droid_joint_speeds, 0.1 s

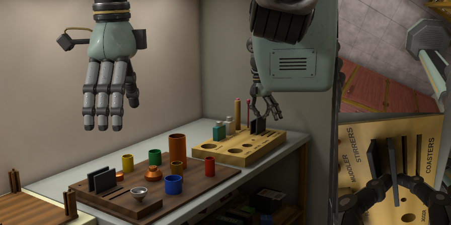R joints 56 103 -104 74 -50 22 -91, 152 -745 116, -4 9 -100, -92 39 7, 1, tips 0 -10 144, 23 78 145, 0 9 146, -23 78 145. L joints 14 127 -8 128 -73 33 -144, 334 448 433, 0 0 -100, 0 -100 0, 126, tips 0 76 145, 23 -74 147, 0 -74 147, -23 -74 147. Torso joints 921. Base. Camera 70 1122 599, 25 -94 -24, -97 -24 -5

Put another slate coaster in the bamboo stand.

[0.00, 0.01, 0.00, 0.19, 0.03, -0.27, 0.15, 1.00, 0.000, 0.000, 0.000, 0.000, 0.000, 0.000, 0.000, 0.000, 0.000, 0.000, 0.000, 0.000, 0.00, 0.00, 0.00, 0.00, 0.00, 0.00, 0.00, 0.00, 0.000, 0.000, 0.000, 0.000, 0.000, 0.000, 0.000, 0.000, 0.000, 0.000, 0.000, 0.000, 0.000, 0.000, 0.000, 0.00]
